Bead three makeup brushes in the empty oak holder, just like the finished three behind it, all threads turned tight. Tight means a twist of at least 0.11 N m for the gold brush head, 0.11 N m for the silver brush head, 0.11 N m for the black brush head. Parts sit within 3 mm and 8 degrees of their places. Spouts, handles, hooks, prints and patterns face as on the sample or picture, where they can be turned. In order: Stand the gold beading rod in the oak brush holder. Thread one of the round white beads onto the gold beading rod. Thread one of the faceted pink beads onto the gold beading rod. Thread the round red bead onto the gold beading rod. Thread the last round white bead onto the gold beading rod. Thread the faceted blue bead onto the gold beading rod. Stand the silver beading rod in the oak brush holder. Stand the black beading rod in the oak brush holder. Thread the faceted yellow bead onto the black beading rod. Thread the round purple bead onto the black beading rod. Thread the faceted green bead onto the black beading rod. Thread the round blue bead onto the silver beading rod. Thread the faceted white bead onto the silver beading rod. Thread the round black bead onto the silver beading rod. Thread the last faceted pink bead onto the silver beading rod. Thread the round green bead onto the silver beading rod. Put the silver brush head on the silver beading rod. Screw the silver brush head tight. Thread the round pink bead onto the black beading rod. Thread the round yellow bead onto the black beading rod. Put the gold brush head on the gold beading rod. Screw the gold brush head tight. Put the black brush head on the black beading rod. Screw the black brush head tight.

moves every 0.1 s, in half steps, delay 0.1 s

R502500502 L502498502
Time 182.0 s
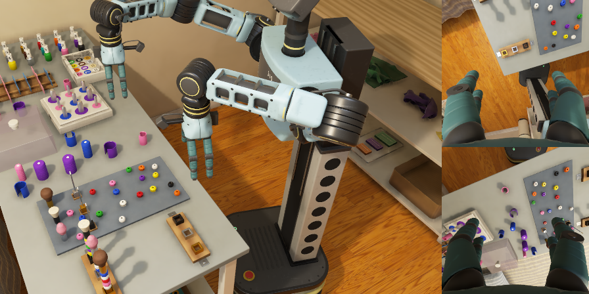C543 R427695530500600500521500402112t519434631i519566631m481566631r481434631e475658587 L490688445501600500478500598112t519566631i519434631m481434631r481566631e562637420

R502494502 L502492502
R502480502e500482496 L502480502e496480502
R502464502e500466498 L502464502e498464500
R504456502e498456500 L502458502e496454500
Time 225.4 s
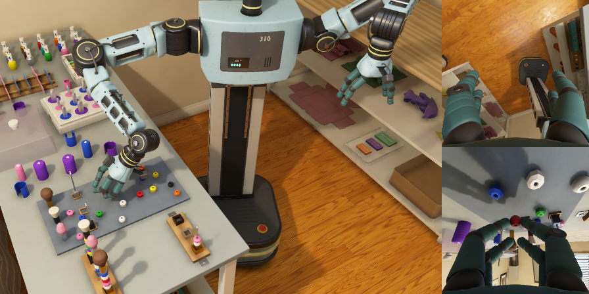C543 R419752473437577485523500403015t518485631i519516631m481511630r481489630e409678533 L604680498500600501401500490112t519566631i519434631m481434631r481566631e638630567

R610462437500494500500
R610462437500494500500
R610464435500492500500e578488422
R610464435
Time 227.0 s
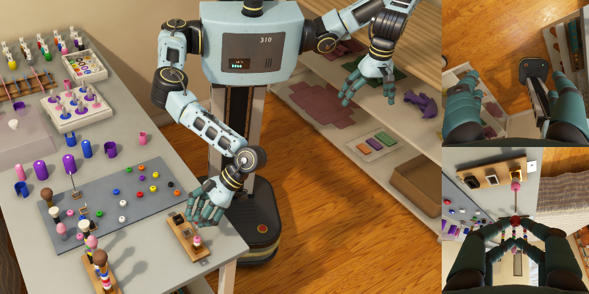C543 R489729430439576478535501406014t518485631i519515631m481507628r481493628e469675496 L605680498500600501401500490112t519566631i519434631m481434631r481566631e638630567

Rm500503501r500497501
hold
hold
hold
R496500502
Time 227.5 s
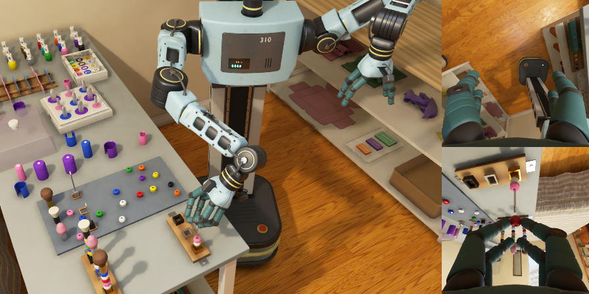C543 R489730430439576477536501407015t518485631i519516631m481510629r481490629e469675496 L605680498500600501401500490112t519566631i519434631m481434631r481566631e638630567

hold
hold
hold
R496508504
R496518506
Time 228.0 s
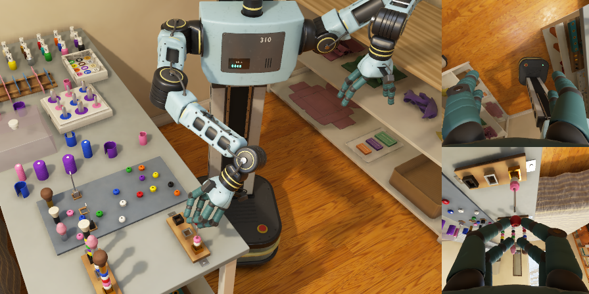C543 R488730430439576477536501407015t518485631i519516631m481510629r481490629e469675496 L605680498500600501401500490112t519566631i519434631m481434631r481566631e638630567

R496528506
R498534504
R498548502
R498558502
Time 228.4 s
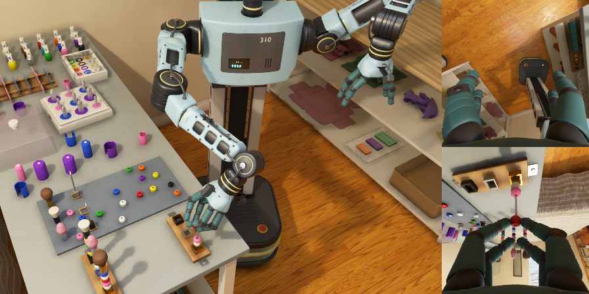C543 R488735430439576477536501407015t518485631i519516631m481510629r481490629e468677496 L605680498500600501401500490112t519566631i519434631m481434631r481566631e638630567

R498556502
R498546502t500502499i500496499
R498528502t500501500i500499500
R498512502t500499500i500501500m500501500r500499500
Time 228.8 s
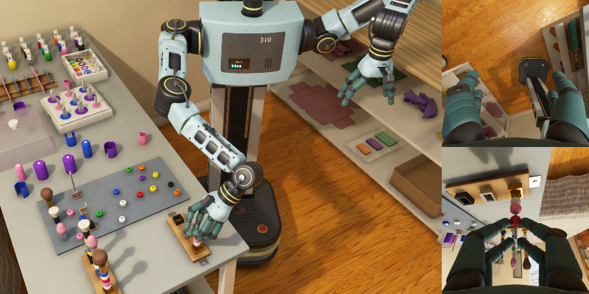C543 R488745430439576477536501407015t518485631i519516631m481510629r481490629e471682497 L605680498500600501401500490112t519566631i519434631m481434631r481566631e638630567

Rt500497500i500503500m500504500r500496500
Rt500495500i500505500m500506500r500494500
Rt500495500i500505500m500508501r500492501
Ri500503499m500507501r500493501
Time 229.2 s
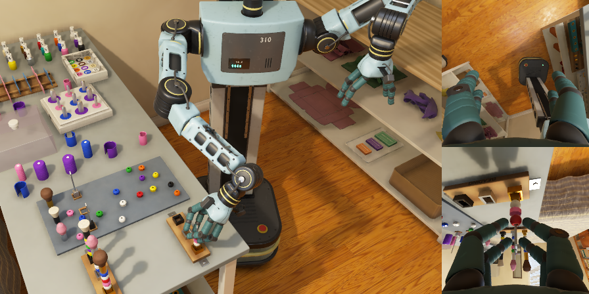C543 R488746430439576477536501407023t518481631i519520631m481514629r481486629e471683497 L605680498500600501401500490112t519566631i519434631m481434631r481566631e638630567

Rm500506501r500495501
R498496502i500500499m500504501r500496501
R498476502500500498500i500500501
R498450504i500500501
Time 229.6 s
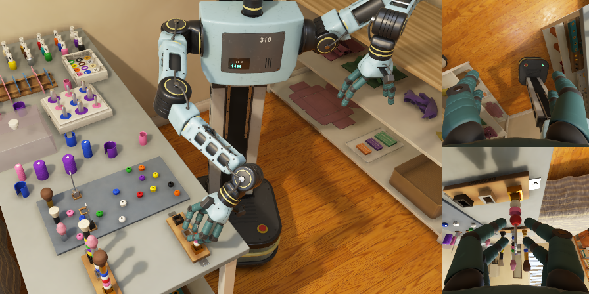C543 R488745430439576477536501407027t518478631i519522630m481521631r481480630e471683497 L605680498500600501401500490112t519566631i519434631m481434631r481566631e638630567

R494416504502500496500e476452499
R486396508502500494500e464444499
R453410521502500492500e430446504
R419440536502500492500e398462513
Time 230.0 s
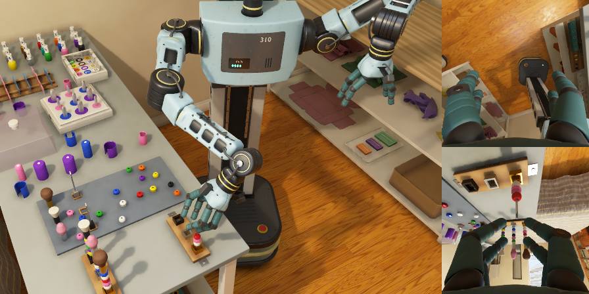C543 R487731430442578477536500407027t518478631i519522631m481521631r481479631e466676496 L605680498499600501401500490112t519566631i519434631m481434631r481566631e638630567

R391478547504502494500e379476527
R379504551504502494500
R375518553504502494500
R374524555504502494500
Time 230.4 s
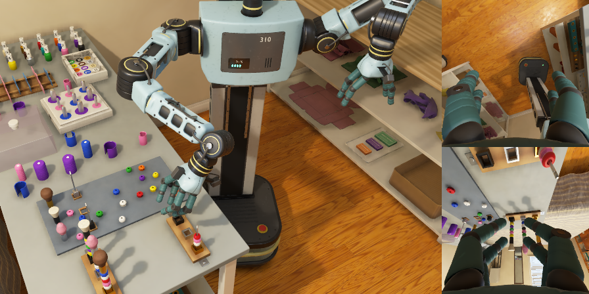C543 R468727438445581478536500407027t518478631i519522631m481521631r481479631e446671501 L604680498499600501401500490112t519566631i519434631m481434631r481566631e638630567

R376528557504502494500
R378532555504500494500
R385546551504500494500
R395562545502500494500
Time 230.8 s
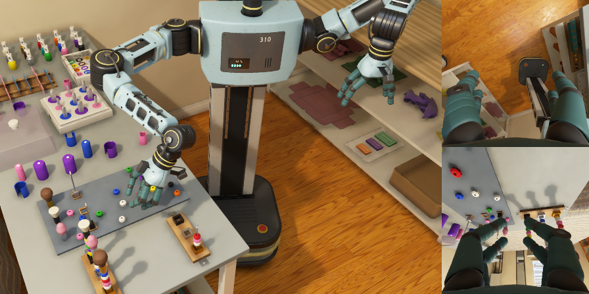C543 R447732448448583480536500407027t518478631i519522631m481521631r481479631e425672512 L604680498499600501401500490112t519566631i519434631m481434631r481566631e639630567

R417586538502502494500e455522549
R437600528502502494500e475522529
R461600519504500494500
R480584511502500496500
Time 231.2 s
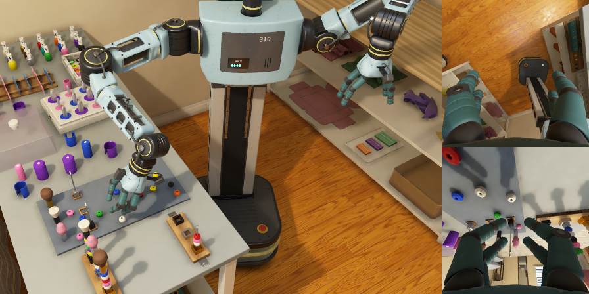C543 R432748454451585482536500407027t518478631i519522631m481521631r481479631e416676522 L604680498500600501401500490112t519566631i519434631m481434631r481566631e638630567

R494554506
hold
hold
hold
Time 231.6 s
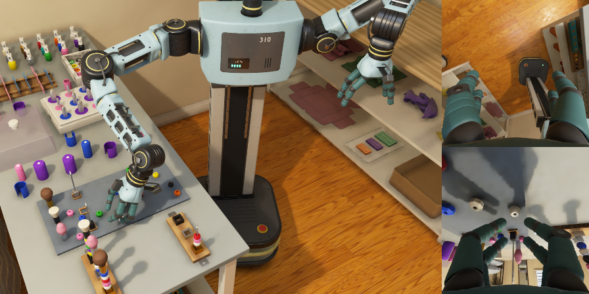C543 R431757454453586482536500407027t518478631i519522631m481521631r481479631e416679522 L604680498500600501401500490112t519566631i519434631m481434631r481566631e638630567

hold
hold
R502498502
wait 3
R502508502
R502518502
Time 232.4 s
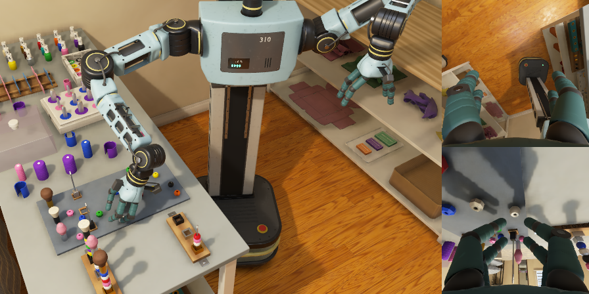C543 R431757455453586482536500407027t518478631i519522631m481521631r481479631e416679522 L604680498500600501401500490112t519566631i519434631m481434631r481566631e638630567

R502524502
R502524502t500505500i500494499m500496500r500504500
R502518502
Rt500505500i500494500m500495500r500504500
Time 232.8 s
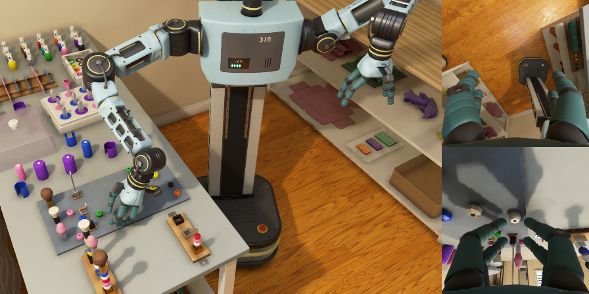C543 R431761454452586482536500407025t518480631i519521631m481521631r481479631e417681521 L604680498500600501401500490112t519566631i519434631m481434631r481566631e638630567

Rt500504500i500496500m500496500r500504500
Rt500501500i500498500m500498500r500502500
Rt500504498i500493497m500494498r500506498
hold
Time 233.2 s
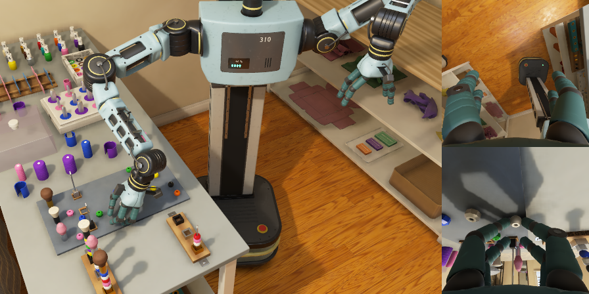C543 R431762455453586482536500407016t518484631i519517631m481516631r481484631e417681521 L604680498500600501401500490112t519566631i519434631m481434631r481566631e638630567

Rt500503499i500494498m500497499r500503499
R500496502i500495499
R508478498
R520458493
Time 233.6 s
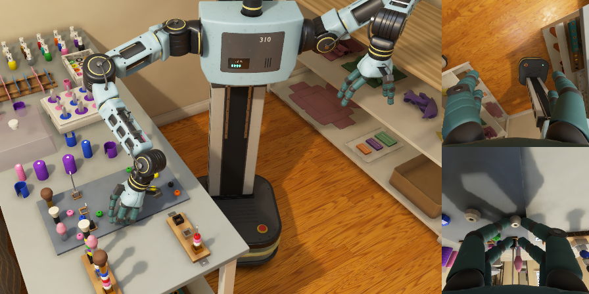C543 R431762455453586482536500407015t518485630i519515631m481512629r481488629e417681521 L604680498500600501401500490112t519566631i519434631m481434631r481566631e638630567

R553446479
R583444466
R605442455e566484436
R613442451
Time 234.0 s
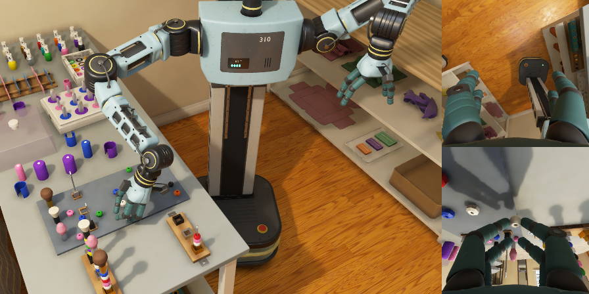C543 R437755452453586482536500407015t518485631i519515631m481512629r481488629e420680517 L604680498500600501401500490112t519566631i519434631m481434631r481566631e638630567

R615442451
R615444453
R615442453
R613444453
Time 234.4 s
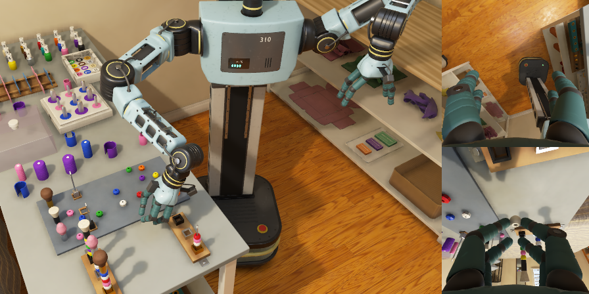C543 R459744442452586483536501407015t518485631i519515631m481512629r481488629e435677506 L604680498500600501401500490112t519566631i519434631m481434631r481566631e638630567

R611444455e607484459
R605448457e611484469
R585456466e595486481
R561468476
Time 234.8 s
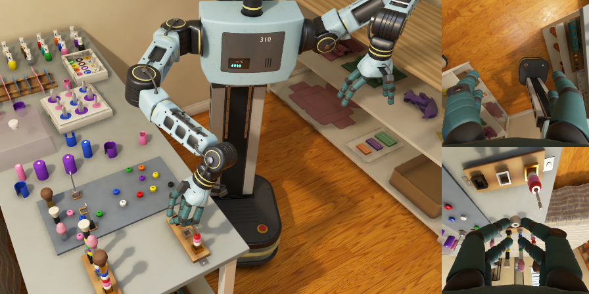C543 R479734433452586483535501406015t518485631i519515631m481512629r481488629e454675498 L605680498500600501401500490112t519566631i519434631m481434631r481566631e638630567

R532482487
R512492496
hold
hold
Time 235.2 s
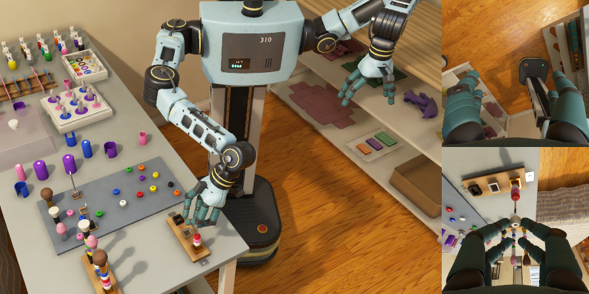C543 R488730430452586483536501407015t518485631i519515631m481512629r481488629e463674496 L605680498500600501400500490112t519566631i519434631m481434631r481566631e638630567

hold
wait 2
R496500502
hold
hold
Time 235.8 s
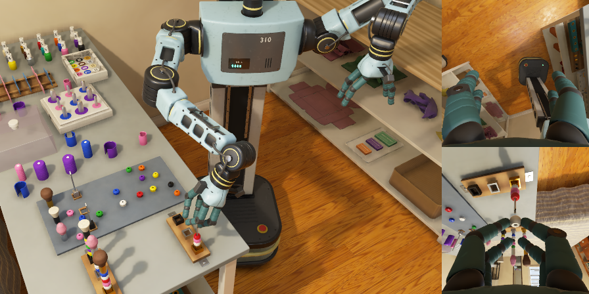C543 R488730430452586482536500407015t518485631i519515631m481512629r481488629e463673496 L605680498500600501401500490112t519566631i519434631m481434631r481566631e638630567

hold
R498510504
R496524504
R496538504
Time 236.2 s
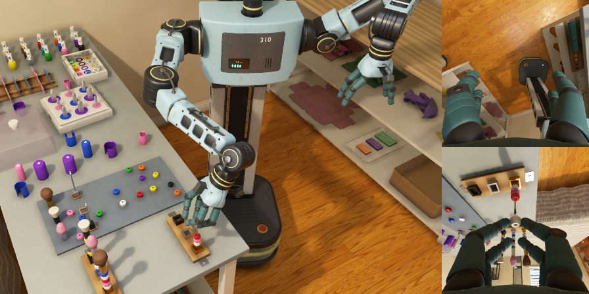C543 R488731430453586482536500407015t518485631i519515631m481512629r481488629e463674496 L605680498500600501401500490112t519566631i519434631m481434631r481566631e638630567

R496544502
R498548502
R500546502t500502500i500496499
R500532502t500501500i500499500
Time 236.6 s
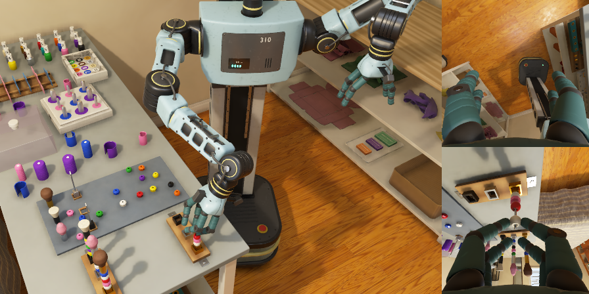C543 R487739430452586482535501407015t518485631i519515631m481512629r481488629e464678496 L605680498500600501401500490112t519566631i519434631m481434631r481566631e638630567

Rt500499500i500501500m500501500r500499500
R498504502t500497500i500503500m500504500r500496500
Rt500495499i500505499m500505500r500495500
Rt500496500i500504500m500505501
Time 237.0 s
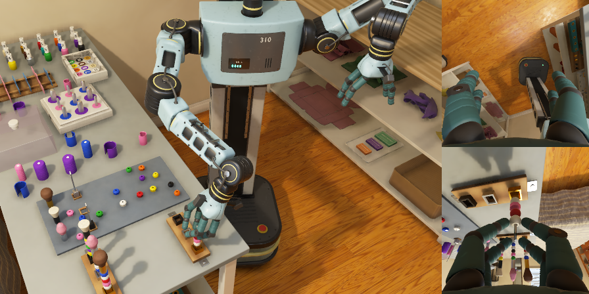C543 R487742430452586482536500407019t518482631i519518631m481514630r481486629e464680497 L605680498500600501401500490112t519566631i519434631m481434631r481566631e638630567

Ri500503500m500505501r500495501
Rm500505501r500496501
R498494504t500499500r500496501
R498474504500498498500
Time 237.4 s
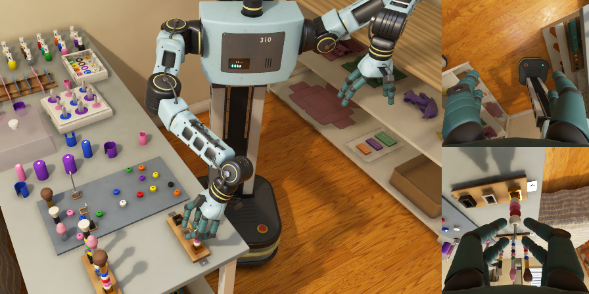C543 R488743430452586482536500407025t518479631i519521631m481519630r481481630e464680497 L605680498500600501401500490112t519566631i519434631m481434631r481566631e638630567

R498448504500496498500r500498501
R494414504500494500500e482454502 Le498498494
R486398512500494500500m500501500
R457422533500492500500
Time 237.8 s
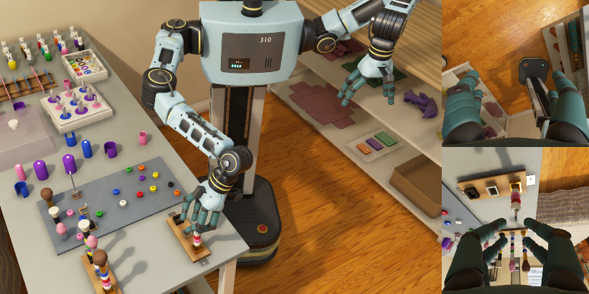C543 R487732430453586481538500408026t518479631i519521631m481521631r481478631e462676497 L605680498500600501401500490112t519566631i519434631m481434631r481566631e638630567

R428468556500490500500
R406514573500490500500
R398540579502492500500
R398554581502494500500
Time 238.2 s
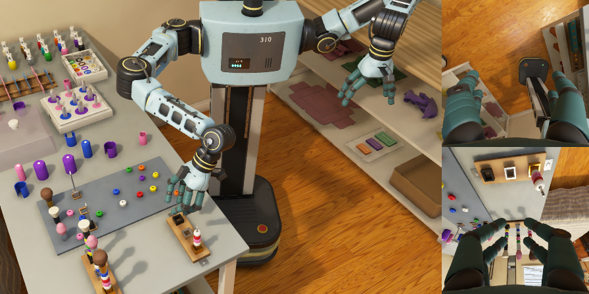C543 R475727439455586477544499410026t518479631i519521631m481521631r481478631e445670501 L605680498499600501401499490112t519566631i519434631m481434631r481566631e639630567

R400556579502494500500e398512563
R402556579502494500500
R402556579502492500500
R402556581502492500500
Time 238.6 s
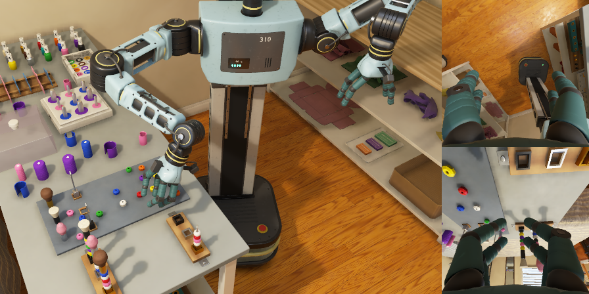C543 R457737453456586475548499412026t518479631i519521631m481521631r481478631e425673512 L604680498499600501401499490112t519566631i519434631m481434631r481566631e639630567

R402556581502492500500
R404556579502494500500
R404554577502494500500
R406552575500492502500
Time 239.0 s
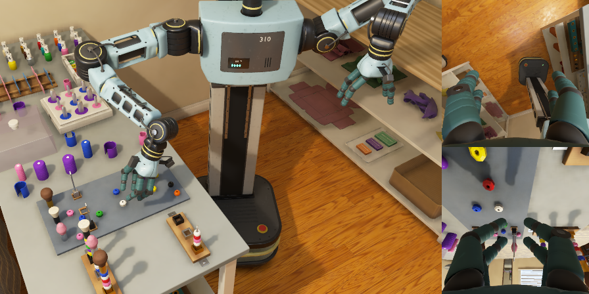C543 R440747467457587474553500415026t518479631i519521631m481521631r481478631e411676529 L604680498499600501401500490112t519566631i519434631m481434631r481566631e639630567

R412550574500492502500
R428540560
R447528545502496500500
R469516525
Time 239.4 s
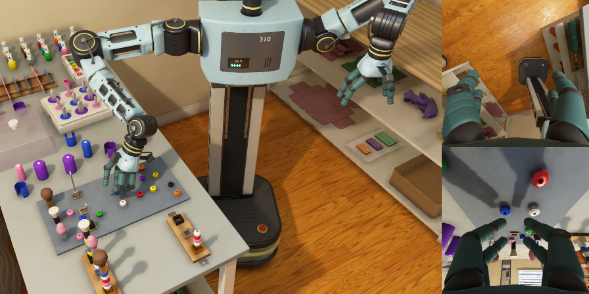C543 R425756479458586472556500417026t518479631i519521631m481521631r481478631e403678547 L604680499500600501401500490112t519566631i519434631m481434631r481566631e638630567

R488506512
hold
hold
hold
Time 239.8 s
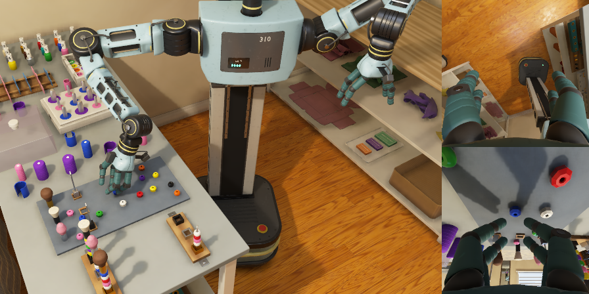C543 R422757481458587472557501418026t518479631i519521631m481521631r481478631e402678552 L604680498500600501401500490112t519566631i519434631m481434631r481566631e638630567

hold
hold
hold
R502498502
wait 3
R502508500
R502518500
R502526502
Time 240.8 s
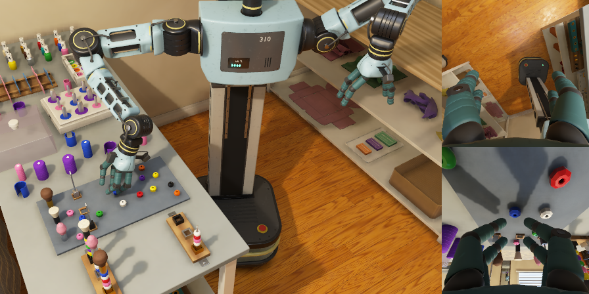C543 R422758481458587472557501418026t518479631i519521631m481521631r481478631e402678551 L604680498500600501401500490112t519566631i519434631m481434631r481566631e638630567

R500526502t500504500i500495500m500496500r500505500
R500518502
Rt500504500i500495500r500505500
R500502502t500504500i500496500m500496500r500505500
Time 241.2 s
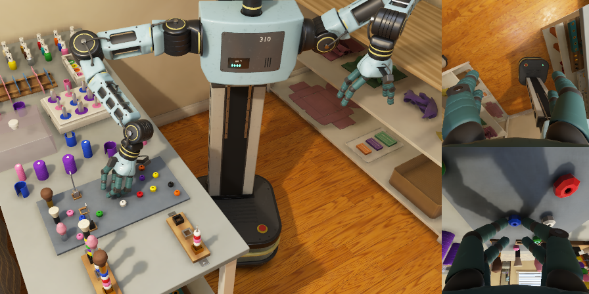C543 R422762481458587472557501418019t518482631i519517631m481518631r481482631e403679549 L604680498500600501401500490112t519566631i519434631m481434631r481566631e638630567

Rt500504500m500496500
Rt500502499i500495498m500497499r500504498
Rt500504498i500490496m500493497r500508496
Rt500504498i500489496
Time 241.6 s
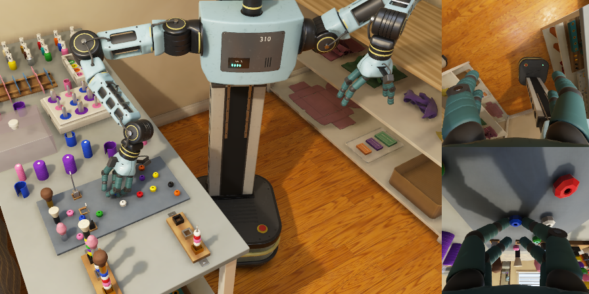C543 R423762481459587472557500418017t518484631i519517631m481515630r481486631e403679549 L604680498500600501401500490112t519566631i519434631m481434631r481566631e638630567

R500498502t500506498m500494498r500506498
R506480498500502500500
R516462490t500505499i500492498m500500501r500501501
R543452469500504500500t500503500i500495499m500504502r500497502
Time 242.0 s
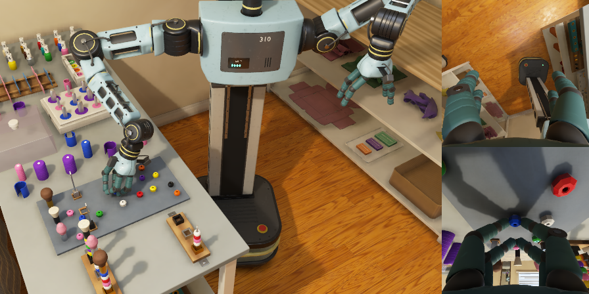C543 R423760480458587472556500417015t518484630i519515631m481508628r481493628e403679549 L604680498500600501401500490112t519566631i519434631m481434631r481566631e638630567

R569454446500504500500r500496502
R590456430500506500500r500497501e541492391
R598458425500506500500
R598456425498506502500
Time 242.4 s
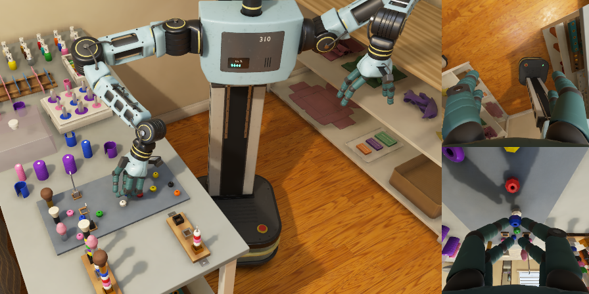C543 R435753471458587474554501416016t518484631i519516631m481512630r481490630e406678538 L604680498500600501401500490112t519566631i519434631m481434631r481566631e638630567

R598456425498506500500
R598456425
R598458427498504500500
R598458427500504500500
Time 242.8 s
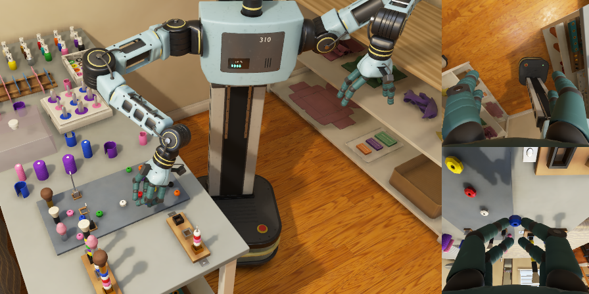C543 R453745457456586475551501414016t518484631i519516631m481512630r481490630e418676519 L604680498500600501400500490112t519566631i519434631m481434631r481566631e638630567

R598458427500506500500e596488425
R598456425498506498500t500504498i500494498m500499499r500501499e602486435
R596458427i500493498m500498499r500502499e610486441
R594458429498504500500t500505498i500492497m500497499r500503499
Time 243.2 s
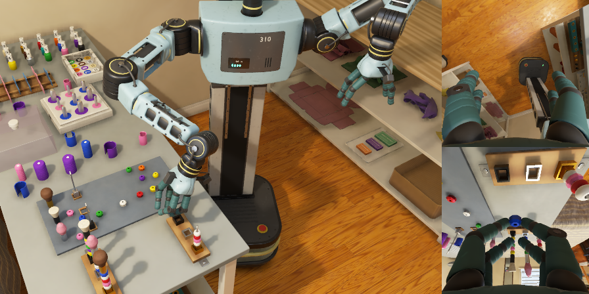C543 R470737443456587477547501412016t518484631i519516631m481512629r481490629e435674505 L604680498500600501401500490112t519566631i519434631m481434631r481566631e638630567

R586460432498504500500i500491497m500497499r500503499
R569466446t500506498i500490497m500497499r500503499
R551478461498502500500
R527488479
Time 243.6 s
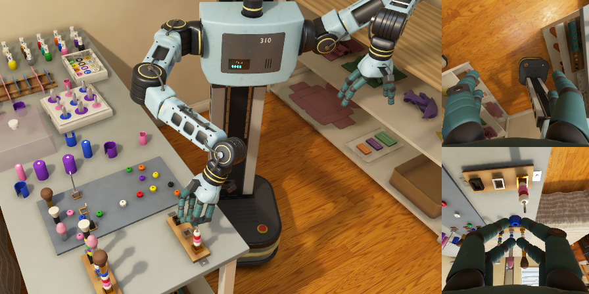C543 R485731431455587478545501411015t518484631i519515631m481509628r481493628e455673498 L605680498500600501401500490112t519566631i519434631m481434631r481566631e638630567

R508494492
Rt500505498i500492497m500501500r500499500
Rt500503499i500495498m500503501r500497501
Rt500502499m500504501r500496501
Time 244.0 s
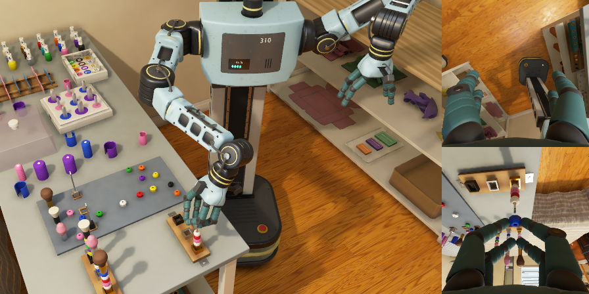C543 R488730429455586478545501411015t518484630i519515631m481509628r481493628e460673497 L605680498500600501400500490112t519566631i519434631m481434631r481566631e638631567

hold
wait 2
R496500502
hold
hold
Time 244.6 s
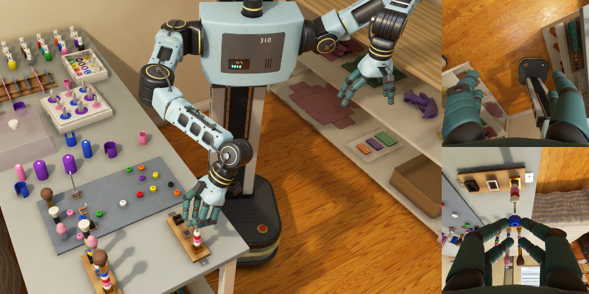C543 R488730429455586478545500411016t518483630i519515631m481512629r481490629e460673497 L605680498500600501401500490112t519566631i519434631m481434631r481566631e638631567

hold
R498508502
R498518502
R498526502
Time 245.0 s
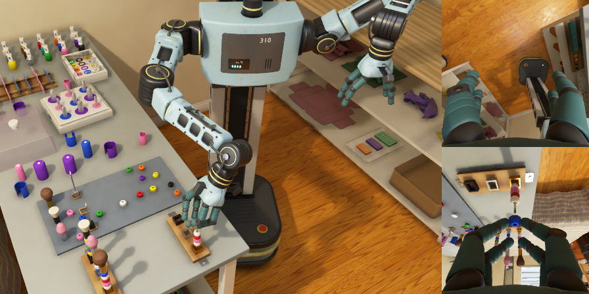C543 R487731429455586478545501411016t518483630i519515631m481512629r481490629e460673497 L605680498500600501401500490112t519566631i519434631m481434631r481566631e638631567

R498528502
R498530504
R498530504i500497499
R498522502t500501500i500499500
